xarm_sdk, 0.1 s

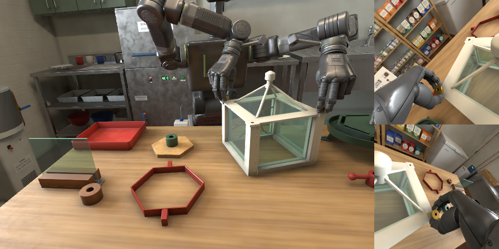R 439 -37 186, 0 0 -100, 71 -71 0, 20, tips 16 29 124, 24 63 125, 6 64 125, -10 40 59, -21 40 54. L 613 194 185, 0 0 -100, -92 38 0, 19, tips 13 -29 124, 24 -63 126, 6 -62 125, -10 -40 60, -21 -39 54. Base. Camera 1163 -196 399, -92 3 -39, 6 100 -7
right.set_servo_cartesian([439.2, -37.0, 185.7, 180.0, -0.1, 44.9])
right.set_gripper_position(173)
right.move_thumb(16.1, 29.0, 123.8)
right.move_index(23.7, 63.2, 125.2)
right.move_middle(6.2, 63.9, 125.2)
right.move_ring(-9.5, 39.8, 59.5)
right.move_little(-21.1, 39.6, 54.4)
left.set_servo_cartesian([613.4, 194.0, 185.1, 179.8, -0.1, -112.6])
left.set_gripper_position(168)
left.move_thumb(12.9, -28.5, 124.2)
left.move_index(24.4, -62.7, 125.6)
left.move_middle(6.2, -62.2, 124.8)
left.move_ring(-9.6, -40.1, 60.2)
left.move_little(-20.9, -39.0, 54.5)
base.move(0.0, 0.0, 0.0)

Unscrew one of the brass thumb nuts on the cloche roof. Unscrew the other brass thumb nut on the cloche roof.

right.set_servo_cartesian([439.4, -38.2, 186.7, 180.0, 0.0, 71.4])
right.set_gripper_position(43)
right.move_thumb(15.3, 42.8, 119.9)
right.move_index(22.5, 55.4, 123.2)
right.move_middle(6.1, 55.9, 122.2)
right.move_ring(-9.5, 40.8, 57.5)
right.move_little(-21.1, 40.6, 53.1)
left.set_servo_cartesian([613.1, 191.9, 185.9, 179.8, -0.2, -88.1])
left.set_gripper_position(35)
left.move_thumb(18.1, -45.3, 119.3)
left.move_index(22.9, -53.2, 122.9)
left.move_middle(6.1, -56.2, 122.8)
left.move_ring(-9.5, -41.1, 57.2)
left.move_little(-20.7, -40.0, 53.1)
base.move(-0.1, 0.0, 0.0)
